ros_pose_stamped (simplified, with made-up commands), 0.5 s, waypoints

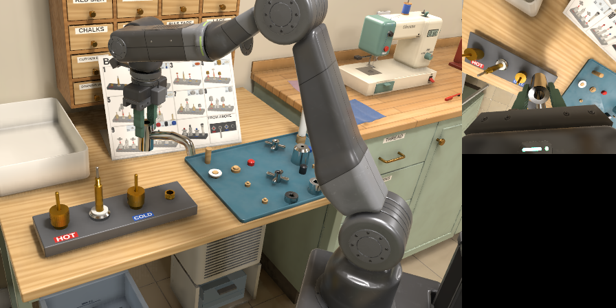R 614 -152 212, 0 0 -100, -15 -99 0, 38. Camera 158 769 760, 22 -83 -51, -95 -30 9
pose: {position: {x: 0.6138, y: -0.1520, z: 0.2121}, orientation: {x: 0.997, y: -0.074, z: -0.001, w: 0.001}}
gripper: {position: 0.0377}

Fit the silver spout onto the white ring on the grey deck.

pose: {position: {x: 0.6631, y: -0.0115, z: 0.2385}, orientation: {x: 0.936, y: -0.353, z: -0.002, w: -0.001}}
gripper: {position: 0.0275}
